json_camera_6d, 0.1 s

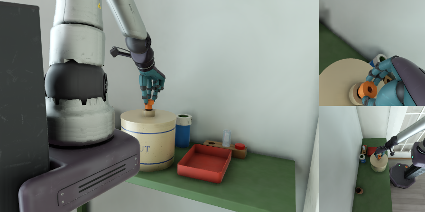R -40 -24 1002, -2 97 25, 38 -22 90, 27, tips 14 26 124, 24 68 125, 5 69 125, -10 42 56, -22 41 51. Base. Camera 445, 3 -97 -23
{"arm": {"position": [-0.040, -0.024, 1.002], "rotation": [-0.926, -0.112, 0.361, 0.378, -0.219, 0.900], "gripper": 0.027, "thumb": [0.014, 0.026, 0.124], "index": [0.024, 0.068, 0.125], "middle": [0.005, 0.069, 0.125], "ring": [-0.010, 0.042, 0.056], "little": [-0.022, 0.041, 0.051]}, "base": [0.000, 0.000, 0.000]}

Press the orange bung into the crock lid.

{"arm": {"position": [-0.040, -0.010, 1.005], "rotation": [-0.925, -0.112, 0.362, 0.378, -0.219, 0.899], "gripper": 0.012, "thumb": [0.018, 0.060, 0.111], "index": [0.021, 0.050, 0.120], "middle": [0.005, 0.052, 0.118], "ring": [-0.010, 0.042, 0.056], "little": [-0.021, 0.041, 0.051]}, "base": [0.000, 0.000, 0.000]}
